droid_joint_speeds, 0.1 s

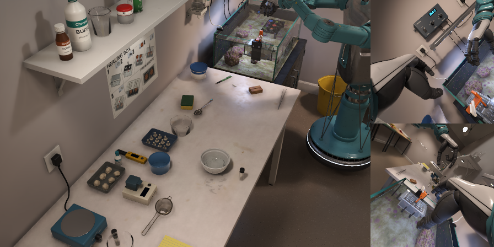R joints 74 44 -31 82 102 -81 -43, 588 -220 253, 12 33 -93, 30 88 36, 88, tips 15 -5 124, 21 98 125, 4 99 125. L joints 119 27 -90 95 62 -42 48, 627 -23 356, 39 -31 -87, -67 55 -50, 28, tips 15 -17 124, 16 -76 125, 7 -44 74. Torso joints 212. Base. Camera 771 2164 1288, 12 -77 -63, -99 -14 -2

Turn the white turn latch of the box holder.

[0.00, 0.00, 0.00, 0.00, 0.00, 0.00, 0.00, 0.08, 0.000, 0.000, 0.000, 0.000, 0.000, 0.000, 0.000, 0.000, 0.000, 0.00, 0.00, 0.00, 0.00, 0.00, 0.00, 0.00, 0.71, 0.000, 0.000, 0.000, 0.000, 0.000, 0.000, 0.000, 0.000, 0.000, 0.000, 0.000, 0.000, 0.00]
